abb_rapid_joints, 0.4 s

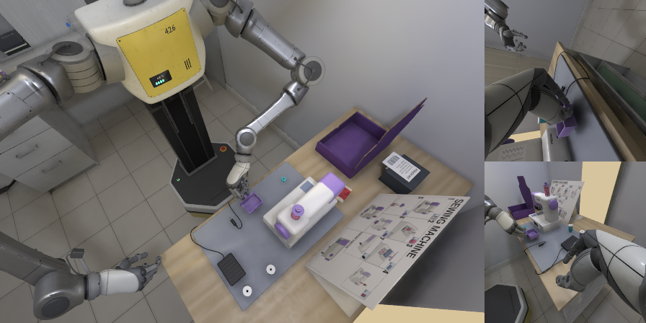R joints 86 78 -146 92 26 45 84, 517 -393 163, -35 48 -80, 81 59 -1, 17, tips 15 27 134, 16 74 135, 6 47 80, -11 43 71. L joints 48 38 -95 113 -5 -43 24, 504 -21 54, 57 2 -82, -3 100 0, 0, tips 17 -41 133, 17 -62 135, 7 -47 76, -11 -43 67. Torso joints 783. Base. Camera 805 -187 901, -44 26 -86, 62 78 -8
T_ROB_R: MoveAbsJ [86.0,77.8,-145.7,91.9,26.0,45.5,84.1], vmax, fine, tool0;
T_ROB_R: g_MoveTo 16.9;
T_ROB_R: Set_thumb [14.7,27.3,134.1];
T_ROB_R: Set_index [16.2,74.1,135.1];
T_ROB_R: Set_middle [6.5,46.7,80.0];
T_ROB_R: Set_ring [-10.8,43.5,71.0];
T_ROB_L: MoveAbsJ [48.4,38.1,-95.2,113.3,-5.4,-43.5,24.4], vmax, fine, tool0;
T_ROB_L: g_MoveTo 0.0;
T_ROB_L: Set_thumb [17.0,-40.9,133.3];
T_ROB_L: Set_index [17.4,-62.3,135.1];
T_ROB_L: Set_middle [6.9,-46.9,76.0];
T_ROB_L: Set_ring [-10.5,-43.4,67.2];
Set_torso [783.3];
Set_base [0.0,0.0,0.0];

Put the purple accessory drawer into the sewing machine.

T_ROB_R: MoveAbsJ [86.0,77.7,-145.7,91.7,26.0,45.6,84.2], vmax, fine, tool0;
T_ROB_R: Set_thumb [14.3,27.3,134.0];
T_ROB_R: Set_index [15.8,74.3,135.0];
T_ROB_R: Set_middle [6.3,46.6,79.5];
T_ROB_R: Set_ring [-10.8,43.3,70.7];
T_ROB_L: MoveAbsJ [40.4,47.1,-91.5,114.8,-17.7,-42.4,26.5], vmax, fine, tool0;
T_ROB_L: Set_thumb [20.0,-72.8,118.3];
T_ROB_L: Set_index [23.4,-30.9,118.5];
T_ROB_L: Set_middle [7.0,-47.1,71.1];
T_ROB_L: Set_ring [-10.5,-44.4,62.2];
Set_base [0.0,-0.1,0.0];
